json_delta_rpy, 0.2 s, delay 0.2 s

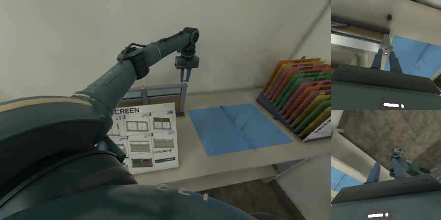R 276 -371 290, 0 0 -100, -96 -28 0, 34. L 616 369 250, 0 1 -100, 77 -64 0, 21. Base. Head 41 42. Camera 93 55 566, 56 49 -67, 66 -76 0

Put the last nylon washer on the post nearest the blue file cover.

{"left": {"position": {"x": -0.3, "y": -0.1, "z": -4.1}, "grip": 0.12}}
